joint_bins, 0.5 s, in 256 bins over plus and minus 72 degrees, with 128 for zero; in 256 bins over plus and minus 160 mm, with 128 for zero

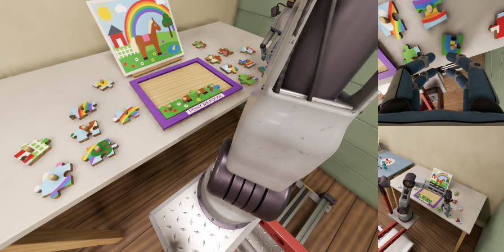R joints 61 10 106 0 64 48, 535 -411 73, 0 0 -100, -33 -94 0, 21, tips 18 -18 146, 18 18 146, -18 18 146, -18 -18 146. Torso joints 124. Base. Camera 302 146 328, 49 -36 -79, -59 -81 0

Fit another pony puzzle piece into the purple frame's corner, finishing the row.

131 134 123 128 127 126 42 128 128 128 128 128 128 128 128 128 128 128 128 128 128 128 128
